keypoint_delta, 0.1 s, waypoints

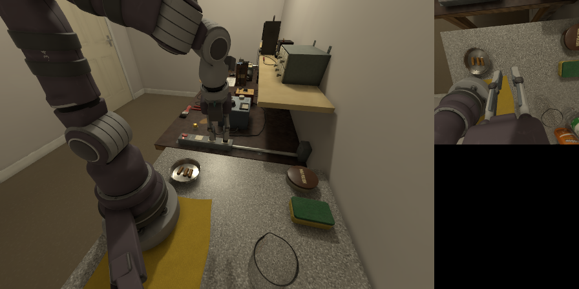R 5 202 291, 7 95 30, 100 -6 -5, 17. Camera 398, 0 63 78, 100 0 0

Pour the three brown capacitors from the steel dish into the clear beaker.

R493568510463487517460504506
